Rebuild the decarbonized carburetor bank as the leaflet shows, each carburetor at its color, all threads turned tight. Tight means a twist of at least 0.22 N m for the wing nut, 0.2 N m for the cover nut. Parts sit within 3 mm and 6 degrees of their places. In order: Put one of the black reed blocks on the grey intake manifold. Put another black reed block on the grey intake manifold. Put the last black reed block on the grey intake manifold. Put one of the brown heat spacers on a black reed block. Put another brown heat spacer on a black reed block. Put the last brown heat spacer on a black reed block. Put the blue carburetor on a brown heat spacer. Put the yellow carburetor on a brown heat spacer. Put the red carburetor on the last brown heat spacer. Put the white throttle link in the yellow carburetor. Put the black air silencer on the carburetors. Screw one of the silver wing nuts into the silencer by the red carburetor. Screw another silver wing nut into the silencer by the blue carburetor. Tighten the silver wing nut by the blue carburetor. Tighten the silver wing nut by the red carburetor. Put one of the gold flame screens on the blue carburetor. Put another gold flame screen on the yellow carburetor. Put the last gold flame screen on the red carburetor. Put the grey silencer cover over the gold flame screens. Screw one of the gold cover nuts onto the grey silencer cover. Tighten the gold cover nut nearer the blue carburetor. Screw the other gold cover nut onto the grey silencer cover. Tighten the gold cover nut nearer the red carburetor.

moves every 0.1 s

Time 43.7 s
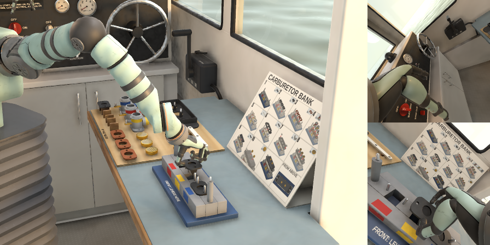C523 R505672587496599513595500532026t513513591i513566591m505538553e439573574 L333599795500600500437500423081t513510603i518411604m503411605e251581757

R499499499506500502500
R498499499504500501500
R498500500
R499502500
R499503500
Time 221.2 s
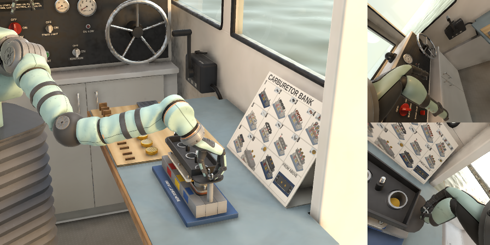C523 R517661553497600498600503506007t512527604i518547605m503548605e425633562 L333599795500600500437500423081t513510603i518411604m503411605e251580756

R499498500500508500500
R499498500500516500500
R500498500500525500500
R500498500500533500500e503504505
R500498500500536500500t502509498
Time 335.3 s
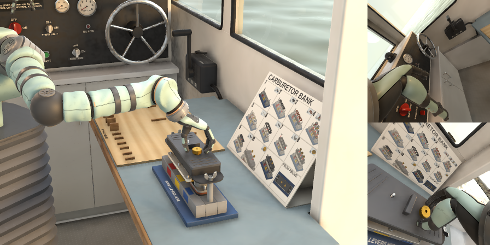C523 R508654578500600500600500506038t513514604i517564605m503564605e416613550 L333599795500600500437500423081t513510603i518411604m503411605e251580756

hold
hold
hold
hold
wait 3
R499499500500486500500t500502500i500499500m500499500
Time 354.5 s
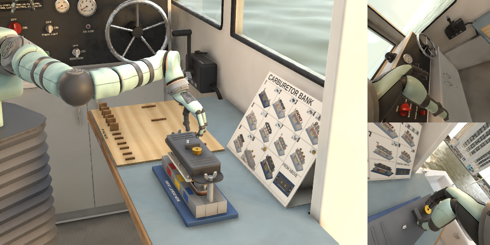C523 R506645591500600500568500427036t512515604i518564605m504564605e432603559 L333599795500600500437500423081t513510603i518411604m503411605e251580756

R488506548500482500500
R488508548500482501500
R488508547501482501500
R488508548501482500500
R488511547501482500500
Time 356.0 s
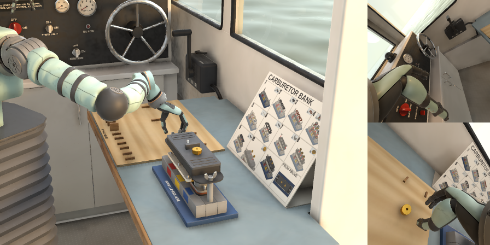C523 R490678661500600499600500510036t512515604i518564605m504564605e449625586 L333599795500600500437500423081t513510603i518411604m503411605e251580756

R497513512501495500500
R498507504
hold
R499499499
hold
hold
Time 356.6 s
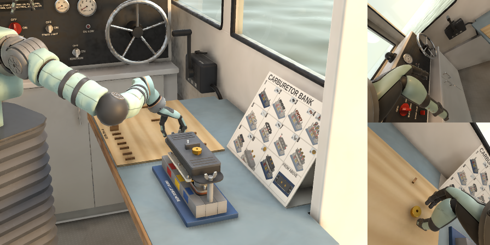C523 R489682665500600500599500514036t512515604i518564605m504564605e449629588 L333599795500600500437500423081t513510603i518411604m503411605e251580756

hold
hold
R500499498
hold
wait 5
R499502505
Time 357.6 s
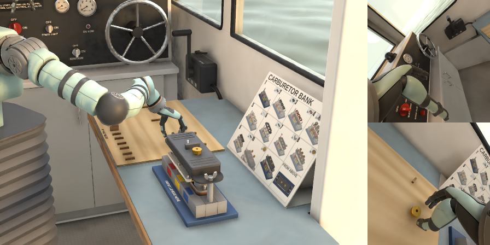C523 R490682664500600500599500514036t512515604i518564605m504564605e449629588 L333599795500600500437500423081t513510603i518411604m503411605e251580756

R498506509
R498507507
R499507503
R499508500500500499500
R499509499
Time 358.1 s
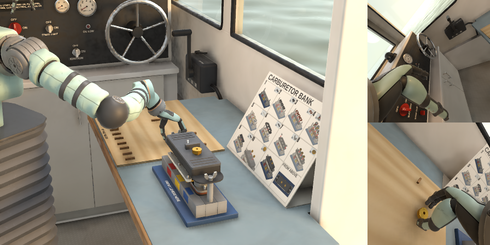C523 R489687668500600500599500514036t512515604i518564605m504564605e448633591 L333599795500600500437500423081t513510603i518411604m503411605e251580756

R500505499
R500501499
hold
hold
Rt500502500i500498500m500497500
Rt500505500i500496500m500495500
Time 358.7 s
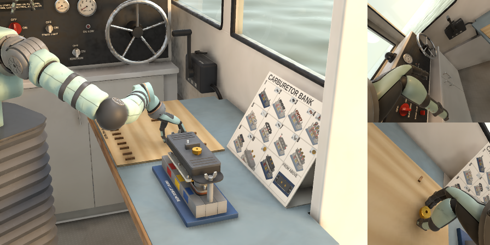C523 R489689667500600500599500514034t513516604i518563605m504563605e448634592 L333599795500600500437500423081t513510603i518411604m503411605e251580756

hold
Ri500496500m500495500
Rt500503500i500496500m500495500
Rm500495500
Rt500503500i500496500m500495500
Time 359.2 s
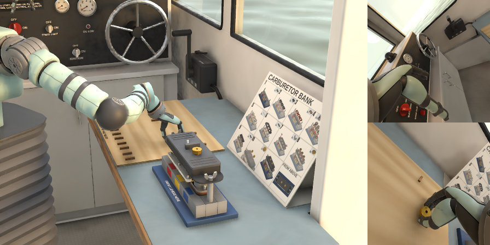C523 R489689667501600500599500514023t513520604i518557605m504555605e448634592 L333599795500600500437500423081t513510603i518411604m503411605e251580756

Rm500495500
Rt500498501i500496501m500501500
Ri500496500
Rt500499500i500497500
Rt500506499i500498499m500496499
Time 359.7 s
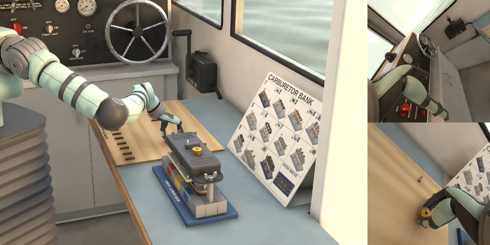C523 R489688667501600500599500514023t512518605i518553606m504556605e448634592 L333599795500600500437500423081t513510603i518411604m503411605e251580756

Rt501509498i500498499
Rt501507499
Ri500497499m500497499
Rt500507499i500496499m500496499
Rt500508499i499495499
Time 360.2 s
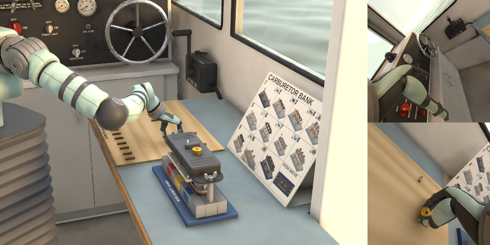C523 R489689667501600500599500514019t513521605i518553605m503553605e448634592 L333599795500600500437500423081t513510603i518411604m503411605e251580756

Rt500508498
hold
R499497499
R500490496500499500500
R501481490500497500500
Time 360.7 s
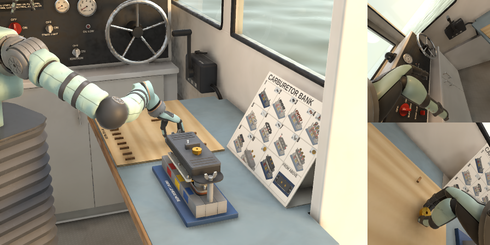C523 R489686666500600500599500515019t513521604i517553605m503553605e448633591 L333599795500600500437500423081t513510603i518411604m503411605e251580756

R504473478500493500500
R506468467500489500500t499508498
R506465461500487500500t499509498i500495498m500495498
R507464459500486500500t500510498i500494498
R507466462500487501500t500511498e487430477 Le501501501
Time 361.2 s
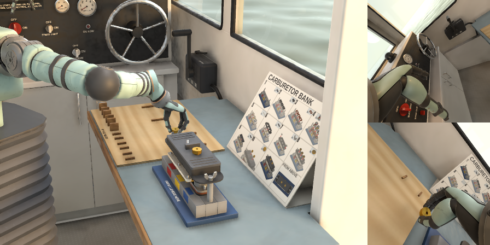C523 R493669647501600500593499537019t512521604i518552605m503553605e445605574 L333599795500600500436500423081t513510603i518411604m503411605e251580756

R505469468500488501500e483454481
R505469469500487500500e476486474
R507466462499486500500e470508467
R508468454499486499500e469517469
R508476449500484500500
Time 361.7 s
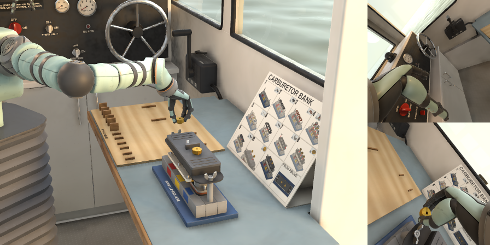C523 R497652627501600500580499560019t512521605i518552605m503553605e432598559 L333599795500600500437500423081t513510603i518411604m503411605e251580756

R509485446500483500500
R510492447500482500500
R509495451499483500500
R507497458499485500500
R504501467500489500500
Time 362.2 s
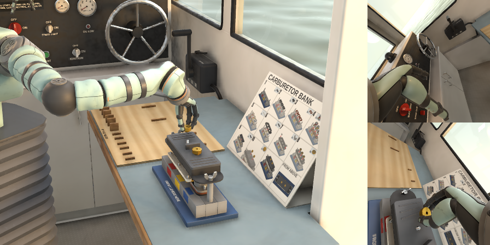C523 R501648601501600501557499582019t512521605i518552605m503553605e423607553 L333599795500600500437500423081t513510603i518411604m503411605e251580756

R503505477500492500500
R501505486499495501500
R500502495
R499500499499500500500t500509498i500496499
Rt500507498i500497499
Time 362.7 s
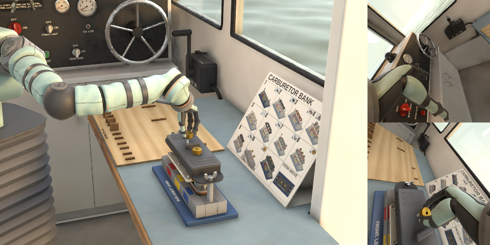C523 R502651596501600500552499585019t512521605i518552605m503553605e423610553 L333599795500600500437500423081t513510603i518411604m503411605e251580756

hold
hold
hold
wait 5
R498498501
hold
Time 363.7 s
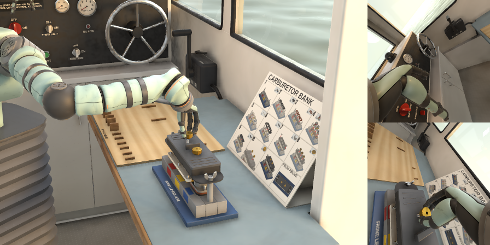C523 R502651597500600500553500585019t512521604i518552605m503553605e423610553 L333599795500600500437500423081t513510603i518411604m503411605e251580756

R499498500
hold
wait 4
R499499501501500502500
R499500501502500504500
R499501501
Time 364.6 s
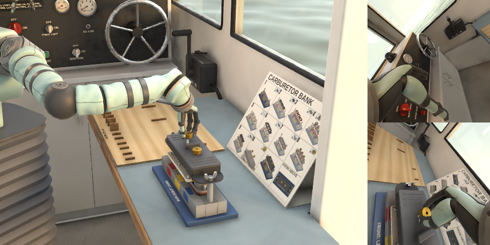C523 R502651597497600502553500585019t512521604i518552605m503553605e424609554 L333599795500600500437500423081t513510603i518411604m503411605e251580756

R499502500500500500500
R499504499
R499505500
R499503500
R499500500500501499500t501509498m501497499
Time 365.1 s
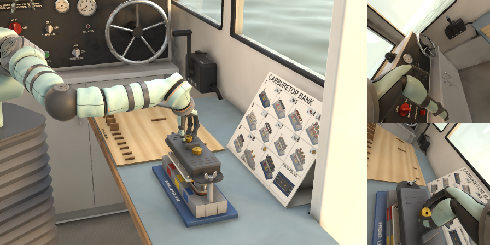C523 R502654597497600502553500585019t512520604i518552605m503552605e424611554 L333599795500600500437500423081t513510603i518411604m503411605e251580756

R499499500500508500500
R500499500500516500500
R500499500500525500500
R500499500500533500500e489494493
R501499500500536500500e491501495 Le499501500
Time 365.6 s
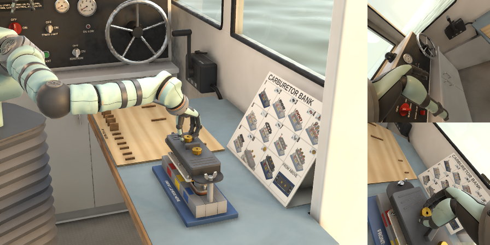C523 R502654597498600502580501560019t512521604i518552605m504553605e419608551 L333599795500600500437500423081t513510603i518411604m503411605e251580756

R501498500500534499500t502510498i500497499m500495499e494502497
R501498500501521499500t502511498i500496499
Rm500495498
R500499500500501500500
Rt502512497
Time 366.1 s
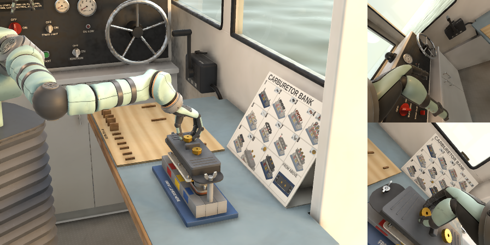C523 R502654597500600503595499531019t512520604i518551605m504553605e418609550 L333599795500600500437500423081t513510603i518411604m503411605e251580756

hold
Rt501508498i499498499m500497499
Rt500502500i500499500m500499500
Rt500499500i500501500m500501500
Rt500499500
Rt500498500i500502500m500502500
Rt500498500i500503500m500503500
Rt500495500i500508500m500507500
Rt500494500i500510501m500510500
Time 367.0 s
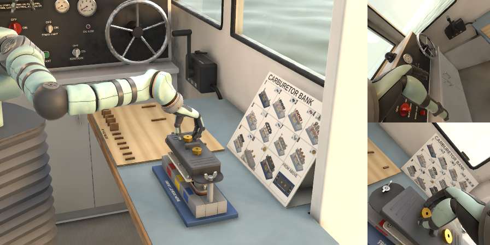C523 R502654597500600503595499531030t512515605i518557605m504559605e418609550 L333599795500600500437500423081t513510603i518411604m503411605e251580756

Rt501496500i500509501
Rt501499500i500505500m500504500
hold
Rt500501500
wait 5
R503497507498500500500
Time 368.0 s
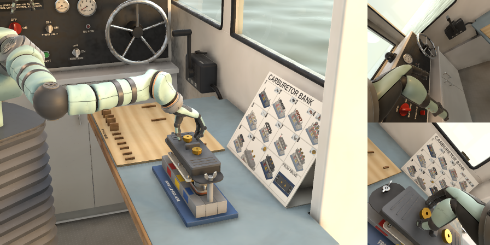C523 R502654597500600503595499531038t513514605i518564605m504565606e418609550 L333599795500600500437500423081t513510603i518411604m503411605e251580756

R509497513497500500500
R513497512
R516498507499500499500
R516499498t498504500
R514499490
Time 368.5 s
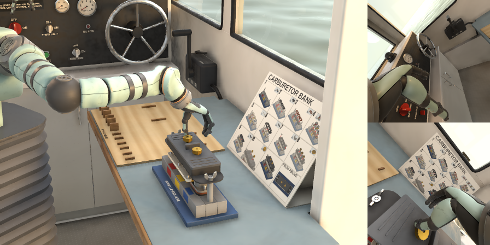C523 R509653602500600500595500531041t518511605i518564605m504565606e425606554 L333599796500600500437500423081t513510603i518411604m503411605e251580756

R507499483t494505499
R499500479t490503499
R489500482t490498499
R482500489t492493500
R481500500t497490501
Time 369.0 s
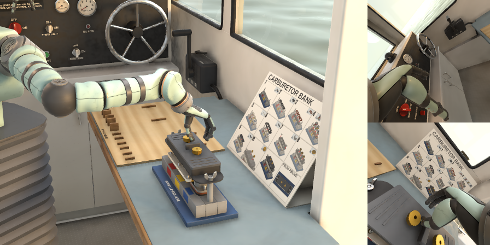C523 R508654594500600500595500531031t508520603i518564605m504565606e421607552 L333599795500600501437500423081t513510603i518411604m503411605e251580756

R484499510t500491501
R492498515t503495501
R501498517t505498501
R510499513t505501501
R515499507t504503500
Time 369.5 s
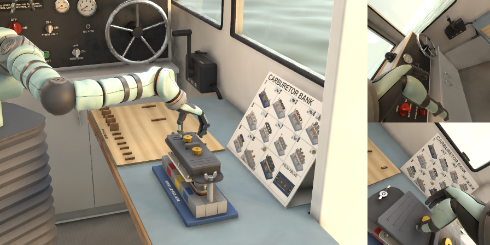C523 R506654601500600500595500531043t513508605i518564605m504565606e423606553 L333599795500600500437500423081t513510603i518411604m503411605e251580756

R516499497t501506500
R514499489t499508500
R507499483t495507500
R499499480t492504500
R490500483t490499500
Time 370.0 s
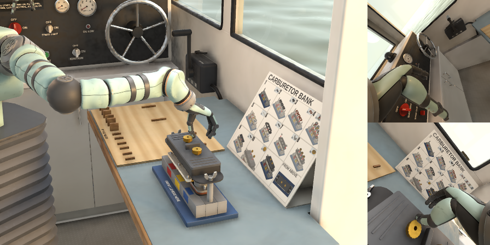C523 R511653597500600500595500531029t519522604i518564605m504565606e425607554 L333599796500600500437500423081t513510603i518411604m503411605e251580756

R483501488t490493500
R481500498t492488501
R482499508t498484501
R490499515t501487501
R499498518t505492501
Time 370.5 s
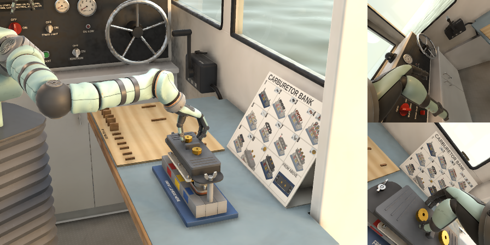C523 R504654597500600500595500531040t507511604i518564605m504565606e420607551 L333599795500600501436500423081t513510603i518411604m503411605e251580756

R509499514t505497501
R515499508t505501500
R516499498t504506500
R514499489t501510500
R507499483t496511500
